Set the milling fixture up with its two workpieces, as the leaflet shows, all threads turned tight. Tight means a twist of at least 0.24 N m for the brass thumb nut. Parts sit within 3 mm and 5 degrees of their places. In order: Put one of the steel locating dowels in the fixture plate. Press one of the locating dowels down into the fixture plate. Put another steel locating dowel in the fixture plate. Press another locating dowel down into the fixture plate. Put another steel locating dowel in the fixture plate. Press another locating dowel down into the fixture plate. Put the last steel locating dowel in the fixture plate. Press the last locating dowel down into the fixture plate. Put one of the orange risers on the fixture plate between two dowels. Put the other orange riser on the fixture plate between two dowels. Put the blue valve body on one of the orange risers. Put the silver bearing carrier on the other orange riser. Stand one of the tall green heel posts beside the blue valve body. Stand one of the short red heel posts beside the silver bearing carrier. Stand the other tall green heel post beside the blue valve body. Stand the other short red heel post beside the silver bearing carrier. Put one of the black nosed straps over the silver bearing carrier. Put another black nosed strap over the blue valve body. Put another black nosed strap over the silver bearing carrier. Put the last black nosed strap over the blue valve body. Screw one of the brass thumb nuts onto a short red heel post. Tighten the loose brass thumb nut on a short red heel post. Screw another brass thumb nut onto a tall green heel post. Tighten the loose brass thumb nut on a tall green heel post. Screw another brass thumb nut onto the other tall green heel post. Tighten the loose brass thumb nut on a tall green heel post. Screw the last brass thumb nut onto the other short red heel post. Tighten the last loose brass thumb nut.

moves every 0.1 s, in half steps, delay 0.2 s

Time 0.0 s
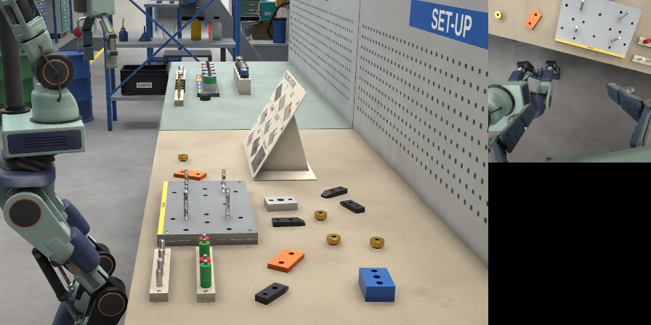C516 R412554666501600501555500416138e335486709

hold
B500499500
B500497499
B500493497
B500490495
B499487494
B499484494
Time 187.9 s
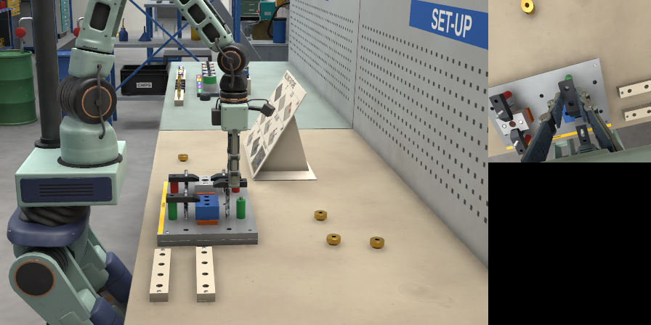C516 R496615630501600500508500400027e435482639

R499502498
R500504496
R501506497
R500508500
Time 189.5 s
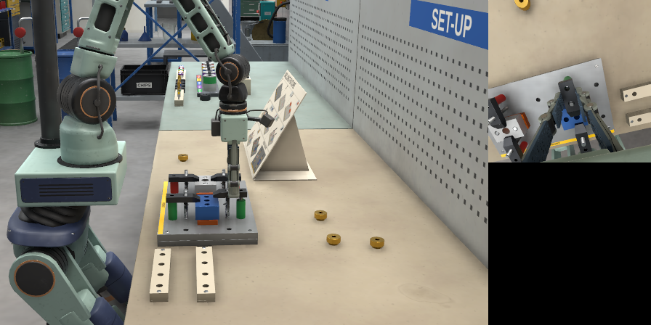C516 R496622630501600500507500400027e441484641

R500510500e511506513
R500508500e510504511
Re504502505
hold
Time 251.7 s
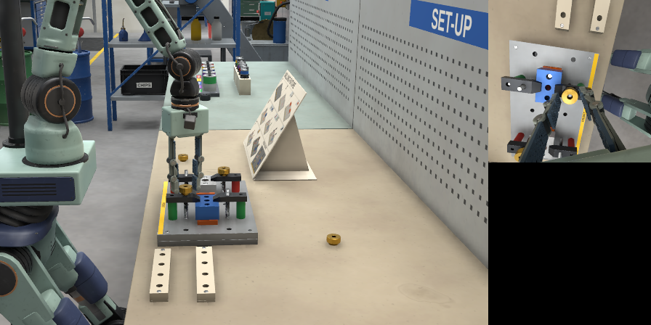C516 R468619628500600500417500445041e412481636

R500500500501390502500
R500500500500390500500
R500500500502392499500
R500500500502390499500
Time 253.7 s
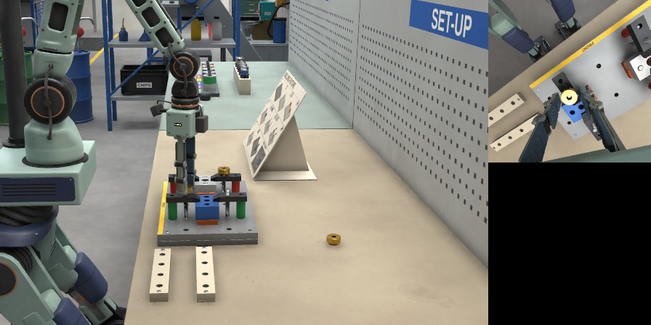C516 R468619627500600500525500597041e412481628

R500500500
R500500500500502500485
R500500500500512500500
R500500500500526500500
R500500500498550501500
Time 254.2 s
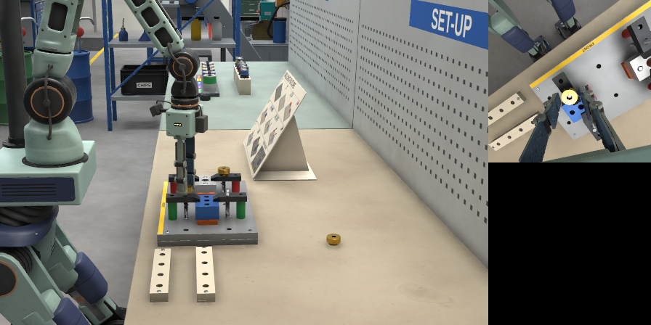C516 R468619628500600501527500596037e412481628

R501500502498572501500
R500500500500592500494
R498500501500606500500
R499500503498608501500
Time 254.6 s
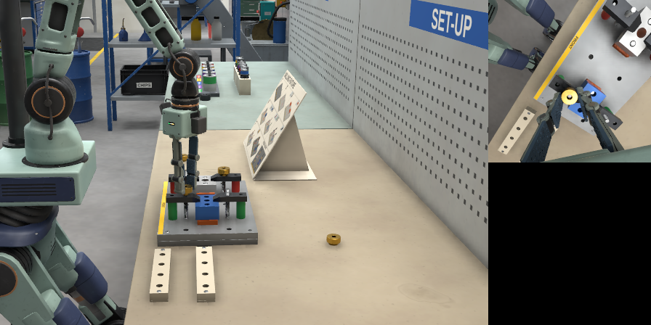C516 R468619627500600500565500576031e412481629

R499500503498610501500
R501500502500612500500
R501500502500612500500
R501500502500608500500
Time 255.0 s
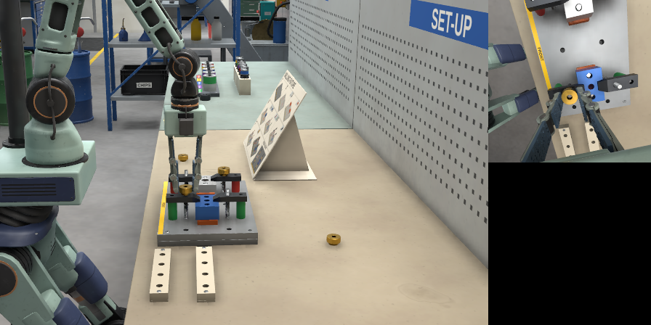C516 R468619627500600500600500503031e412481630

R501500502500608500500
R501500502500610500500
R501500502500612500500e500500513
R501500502500612500500
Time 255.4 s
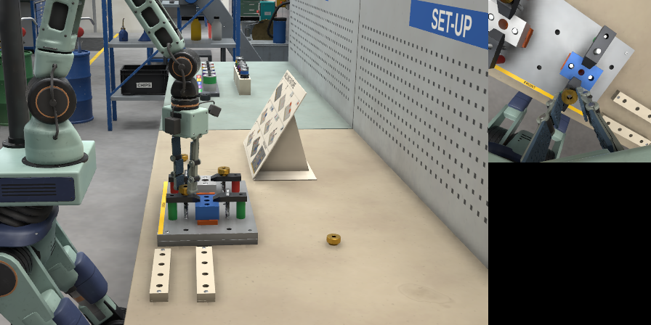C516 R468619627499600500570500429031e412481631

R501500502498610501500
R501500502498610501500
R501500502499610498500
R501500502499612498500
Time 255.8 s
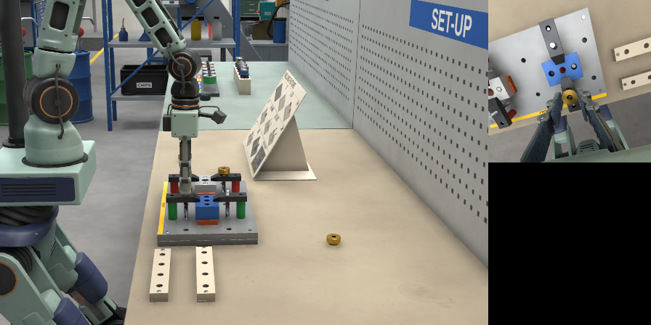C516 R468619627499600500494500400031e413481633

R501500502498612501500
R501500502498608501500
R498500501500610500500
R498500501500612500500e501502520
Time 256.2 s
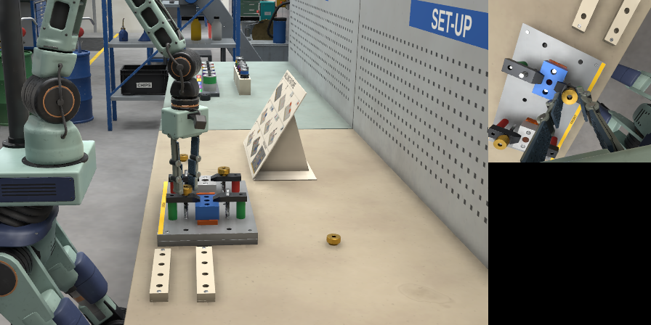C516 R468619627499600500422500438031e413481635

R498500501498610501500
R499500503498612501500
R498500501500610500500
R498500501500612500500
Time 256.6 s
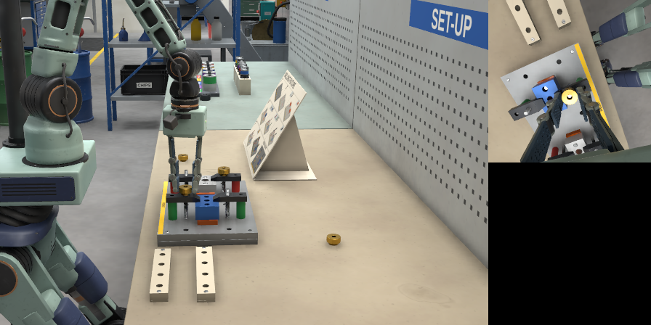C516 R468619627500600500401500516031e413481639

R498500501498612501500
R498502501498612501500
R498502501498608501500e502512541
R498502501498610501500
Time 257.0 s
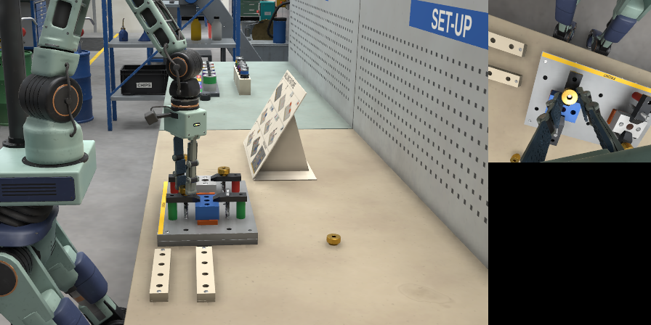C516 R468619627500600500446500584031e413482644

R498502501498602501500e506522566
R498500501498564501500
R498500501498522501500
hold
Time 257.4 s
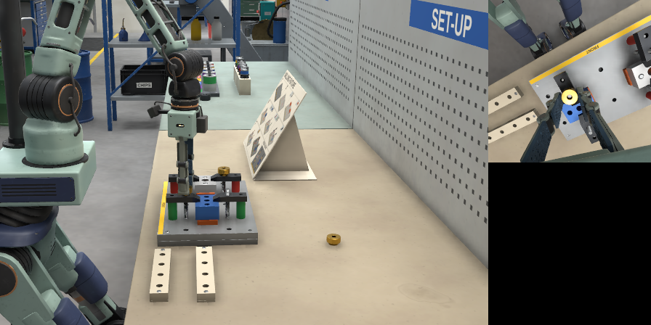C516 R468619627500600500520500598031e414485654

hold
R498500501501488502510
R498500501501472502500
R500500500500448500500
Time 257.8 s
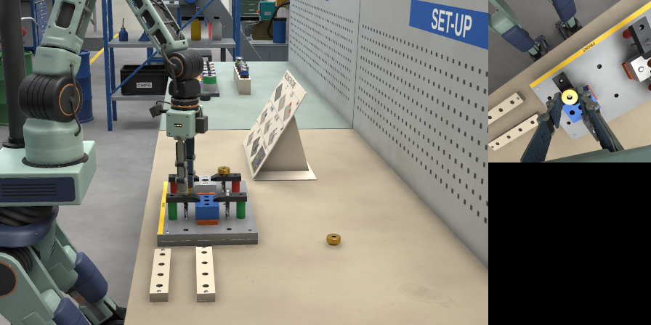C516 R468619627500600500523500597031e414486656

R500500500500426500500
R500500500500406500500
R502500499502396499500
R500500500502392499500
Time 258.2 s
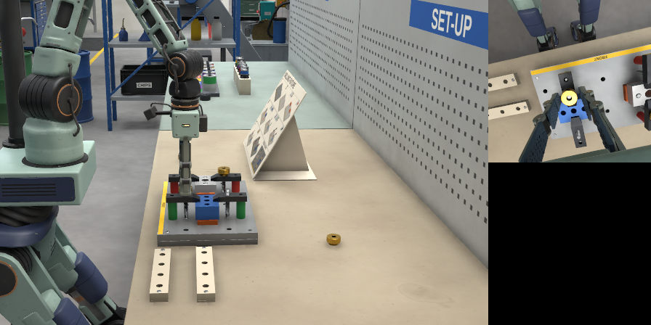C516 R468619628499600500487500599041e414484651

R500500500502390499500
R500500500500390500500
R500500500500392500500
R500500500502392499500
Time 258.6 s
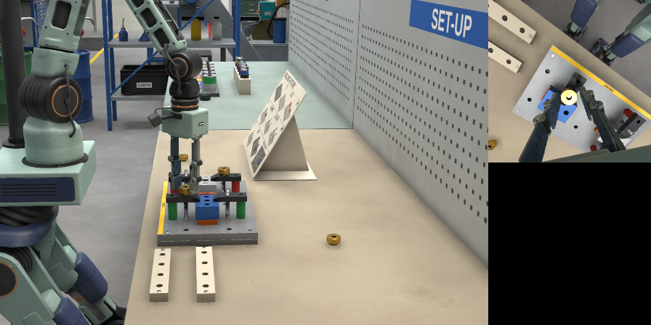C516 R468619628500600500413500550041e413482643

R500500500503390501500
R500500500501388502500
R500500500500388500500
R500500500502392499500
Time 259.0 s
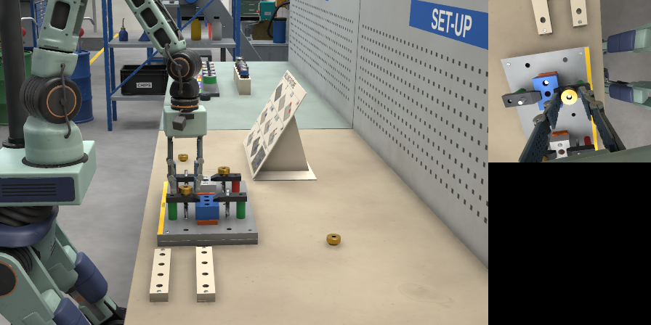C516 R468619628499600500405499469041e413481638

R500500500502390499500
R500500500502390499500
R500500500500390500500
R500500500500390500500
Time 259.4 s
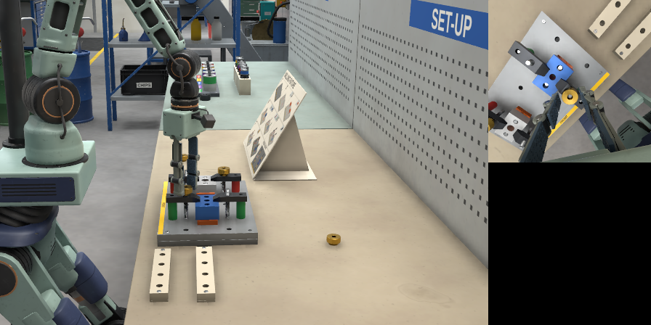C516 R468619628500600500458500409041e413481635

R500500500501392502500
R500500500501390502500
R500500500502390499500
R500500500502390499500
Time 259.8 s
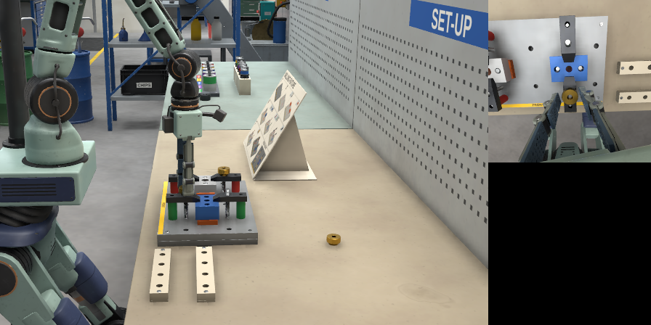C516 R468619628499600500540500408041e413481633

R500500500500392500500
R500500500500392500500
R500498500502388499500
R500500500502390499500
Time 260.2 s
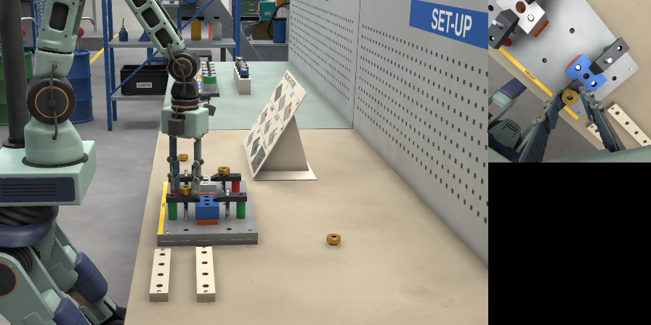C516 R468619628499600500595501468041e413481631

R500500500500390500500
R500500500500388500500
R500500500500390500500
R500500500500390500500e501500502
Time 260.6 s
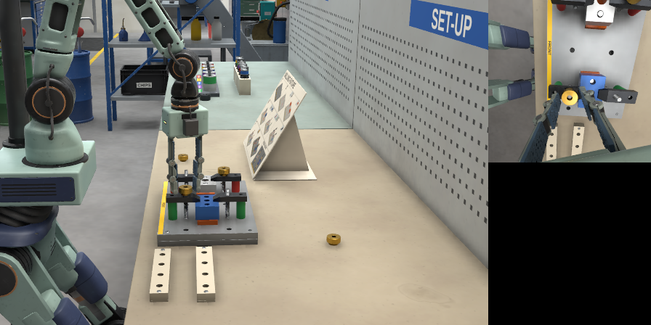C516 R468619628500600500587500549041e413481629

R500500500500398500500
R500500500502438499500
R500500500500478500500
R500500500500496500500
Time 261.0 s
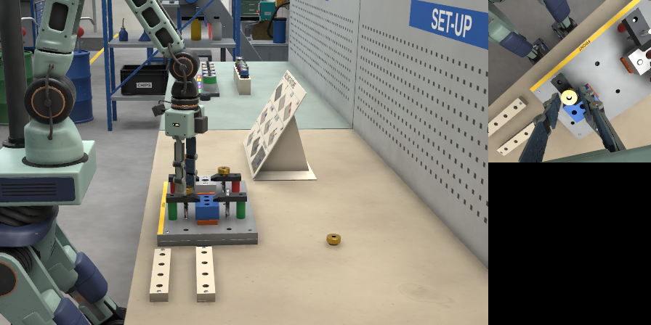C516 R468619628500600500529500596041e413481629

hold
hold
R500500500500512500485
R500500500500526500500
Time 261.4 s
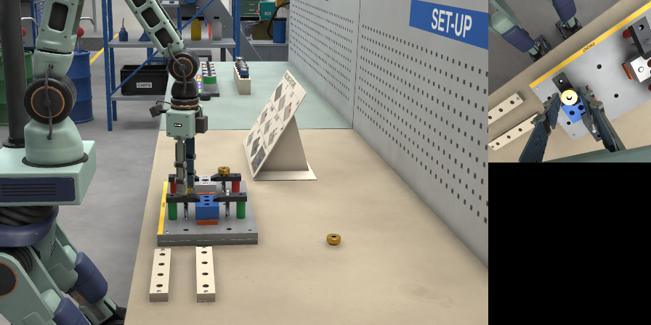C516 R468619628500600500525500597041e413481628

R500500500500550500500
R500500500500574500500
R499500503500594500500
R499500503500604500500
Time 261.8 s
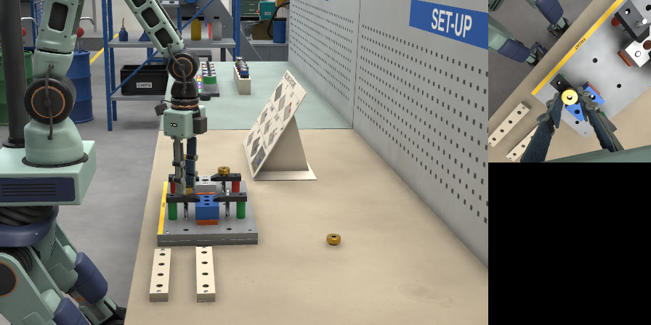C516 R468619627500600500551500586031e413481629

R499500503500608500494
R499500503498610501500
R499500503500610500500
R498500501500608500500
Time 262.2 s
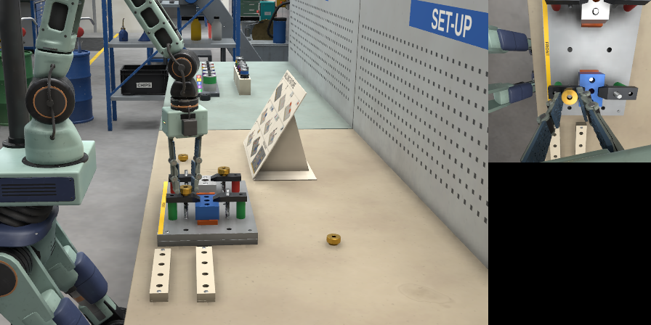C516 R468619627500600500597500524031e412481630

R498500501501610502500
R498500501501610502500
R498500501500610500500
R498500501498612501500e501502515
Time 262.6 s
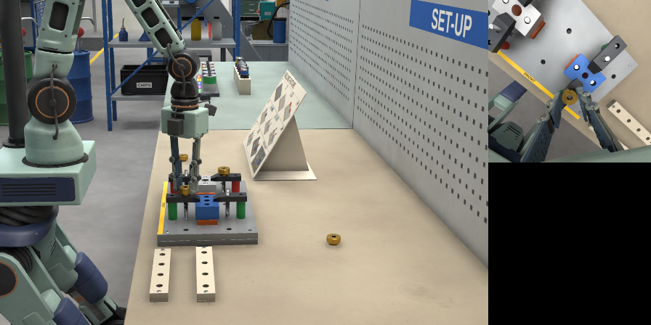C516 R468619628500600500583500445031e413481631

R498500501498612501500
R498500501500610500500
R498500501500612500500
R498500501500610500500
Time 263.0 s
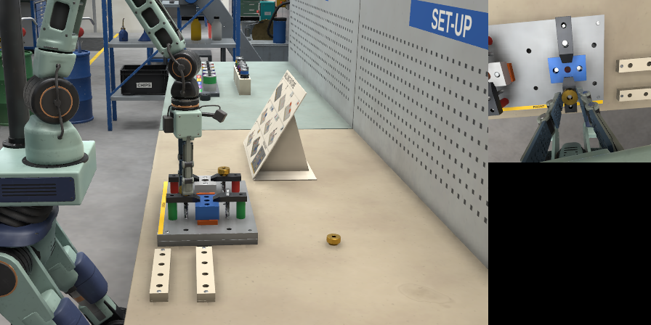C516 R468619627500600500515500401031e413481633

R499500503500612500500
R499500503500610500500
R499500503500610500500e502502519
R499500503500610500500
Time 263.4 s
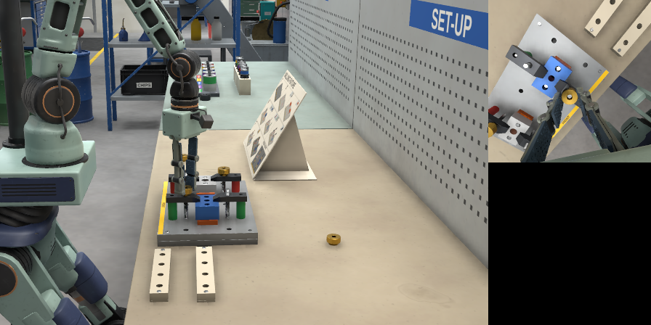C516 R468619627500600500436500423030e413481635

R499502503498610501500
R499502503498612501500
R498502501500610500500
R498502501500608500500
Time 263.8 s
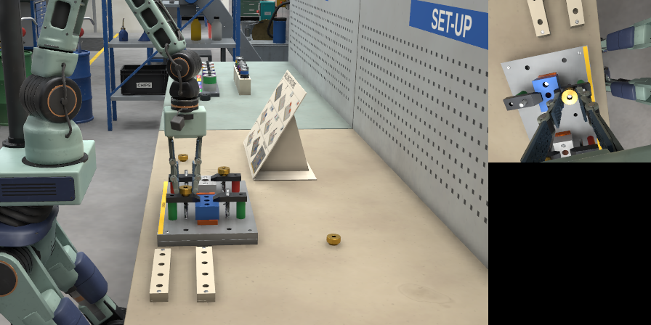C516 R468619627500600500400500496030e413481639

R498502501500612500500
R498502501500612500500e502510537
R498502501498610501500
R499502503499610503500
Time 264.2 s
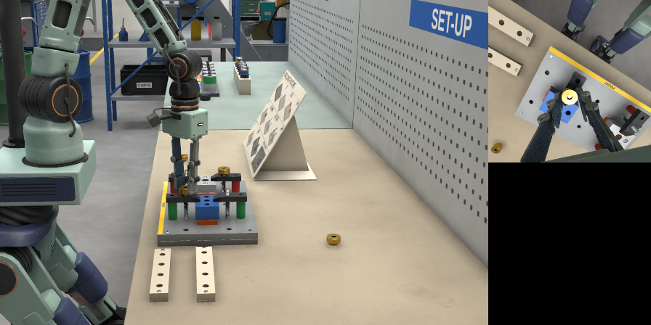C516 R468619627500600500430500572030e413482643

R496502502499612503500
R496502502498600501500
R496502502498566501500e502516546
hold
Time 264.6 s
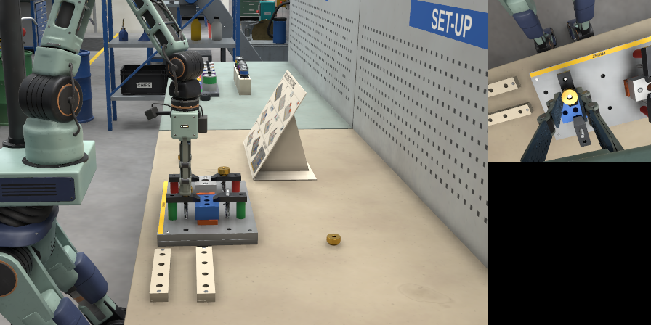C516 R468619627500600501504499600030e414485653

hold
hold
R500500500500500500500
hold
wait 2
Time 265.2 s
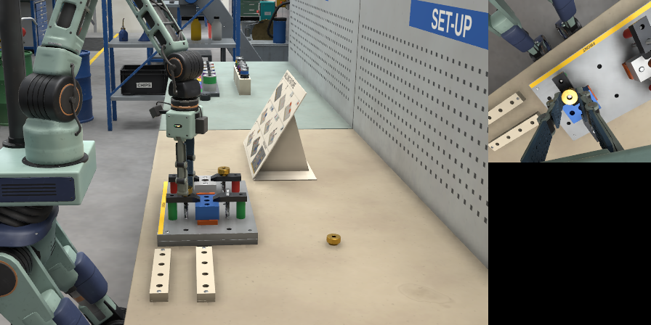C516 R468619627500600500524500597030e414487658

R498500501501488502511
R498500501501472502500
R499500503500452500500
R500500500500434500500
R500500500502416499500
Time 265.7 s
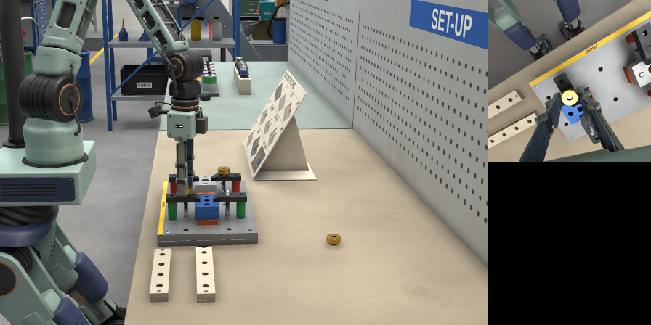C516 R468619628499600500515500599040e414486657

R500500500502404499500
R500500500500398500500
R500500500500400500500
R502500499502398499500
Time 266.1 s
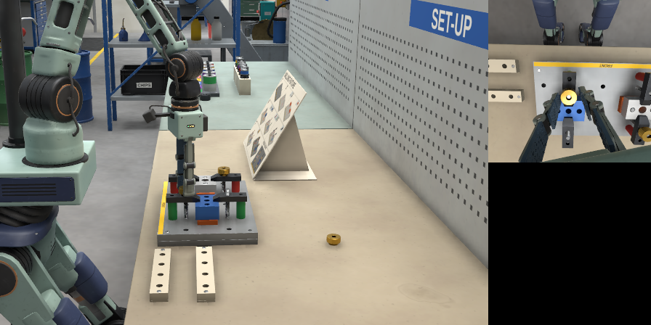C516 R468619628499600500455499589041e414484649

R499500498502400499500
R500500500502402499500
R500500500500402500500
R500500500500398500500
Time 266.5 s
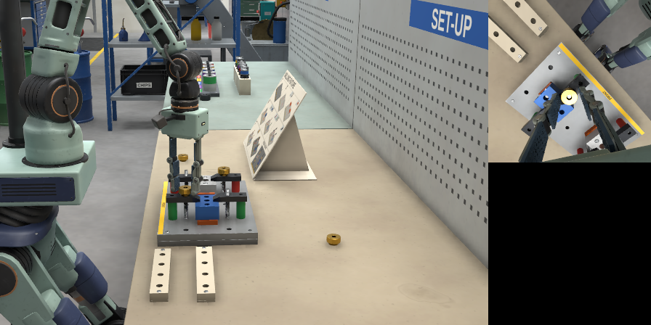C516 R468620628500600500405500533041e413482642

R500500500501400502500
R500500500501398502500
R500500500502398499500
R500500500502400499500
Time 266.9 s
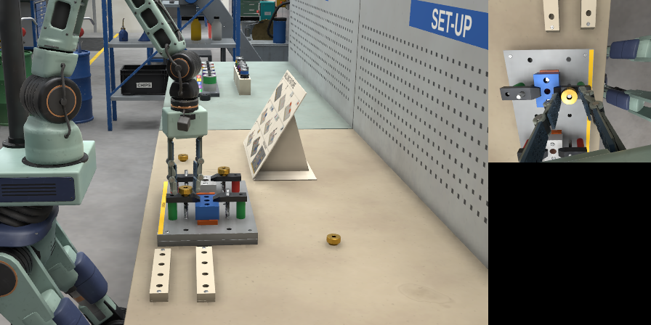C516 R468620628499600500409499459041e413481638

R500500500500400500500
R500500500500400500500
R500500500500400500500
R500500500503400501500
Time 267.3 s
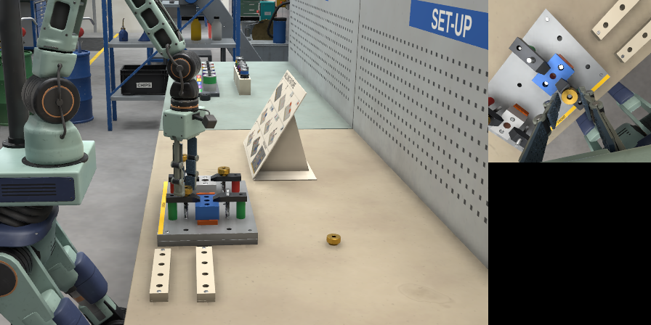C516 R468620628500600500464500407041e413481635

R500500500503400501500
R500500500500398500500
R500500500500404500500
R500500500500442500500
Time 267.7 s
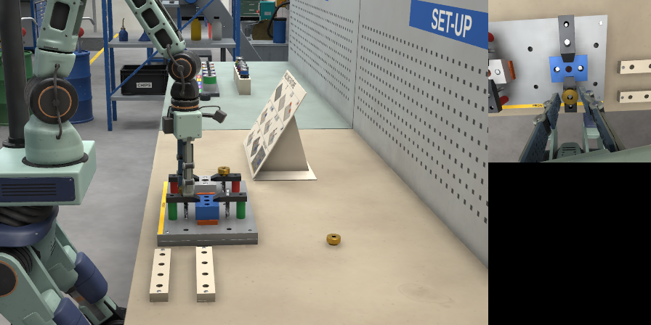C516 R468620628499600501529501404041e413481632

hold
hold
R500500500500500500500
hold
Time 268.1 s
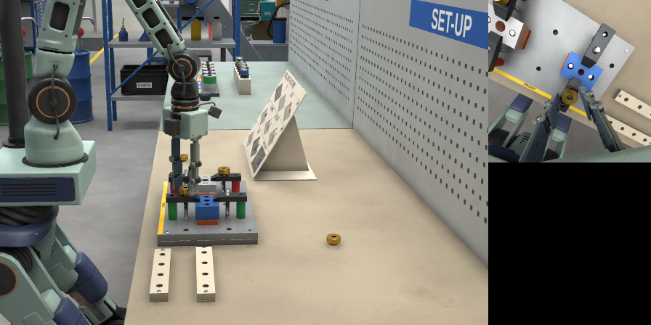C516 R468620628499600500575500434041e413481632

hold
R500500500500512500478
R500500500500526500500
R500500500500544500500
R498500501500562500500
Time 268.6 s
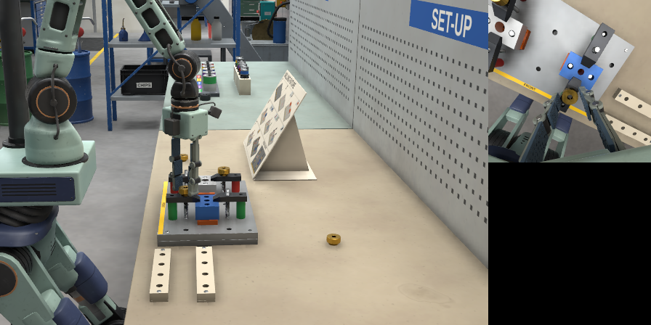C516 R468620627499600500573500431039e413481632

R498500501500578500500e499500512
R498500501500590500500
R498500501498596501500
R498500501498596501500
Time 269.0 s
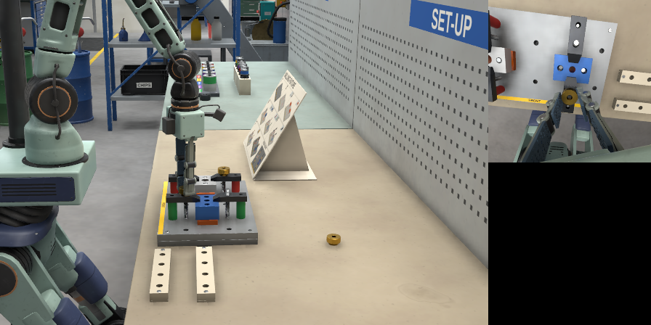C516 R468620627500600500536500407031e413481633

R498500501498596501500
R498500501498596501500
R498500501498596501500
R498500501498596501500
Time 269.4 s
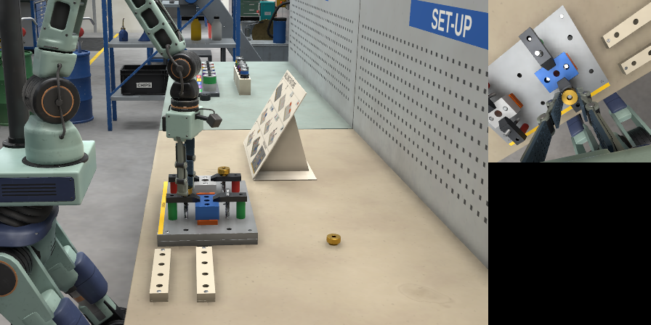C516 R468620627500600501466500406031e413481635

R498500501498596501500
R499500503499592503500e502504521
R499500503499580503500
R499500503499568503500
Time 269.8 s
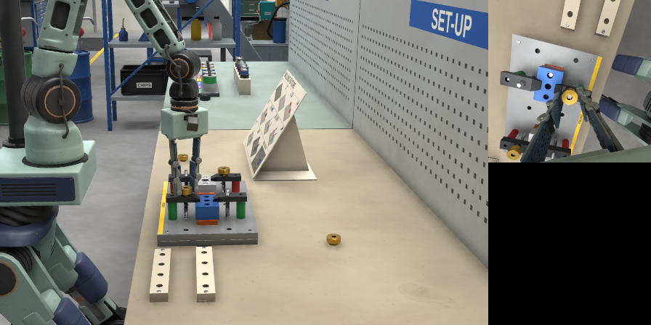C516 R468620627500600500412500453031e413481637

R498500501499562503500
R498500501501562502500
R498500501501562502500
R498500501499562503500
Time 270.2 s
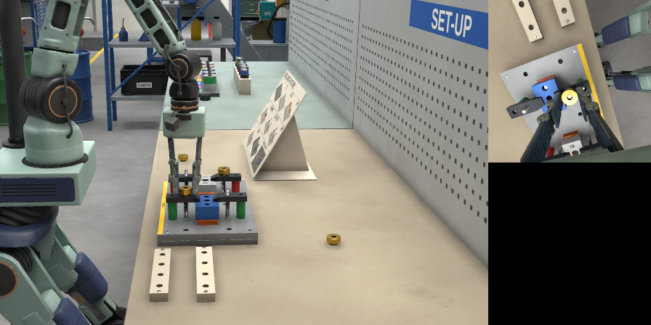C516 R468620627500600500400500506031e413482640

R499500503499562503500
R498500501501560502500
R499500498500476500500
hold
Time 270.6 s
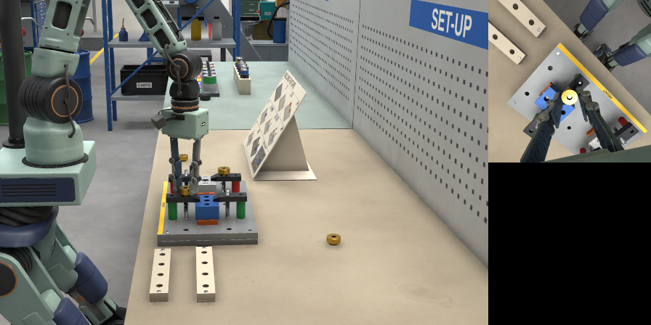C516 R468620628500600500413500549031e413482643

hold
hold
hold
R499500498500512500500
